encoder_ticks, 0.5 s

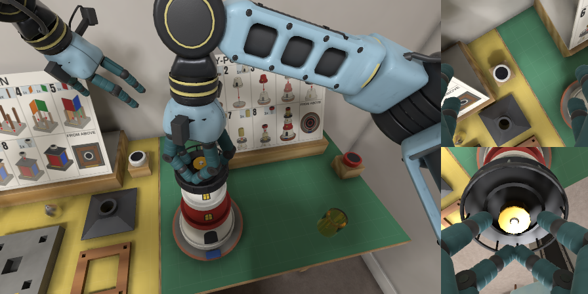R joints 101 13 -74 99 112 -103 -158, 340 33 1048, -14 5 -99, -35 -94 0, 40, tips 18 -28 131, 19 28 131, -19 6 129, -19 -6 129. L joints 93 55 -64 103 -93 95 -65, 532 227 1083, 40 -15 -91, -36 -93 0, 112, tips 18 64 131, 19 -64 131, -19 -64 131, -19 64 131. Torso joints 632. Base. Camera 133 -1 1331, 67 -2 -74, -3 -100 0
3192,2192,1202,3172,3318,879,250,40,18,-28,131,19,28,131,-19,6,129,-19,-6,129,3106,2678,1318,3216,987,3124,1314,112,18,64,131,19,-64,131,-19,-64,131,-19,64,131,632,0,0,2048

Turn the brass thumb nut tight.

3192,2191,1202,3172,3318,879,251,15,19,-15,131,19,16,131,-19,15,131,-19,-15,131,3106,2678,1318,3216,987,3124,1313,112,18,64,131,19,-65,131,-19,-65,131,-19,64,131,632,0,0,2048
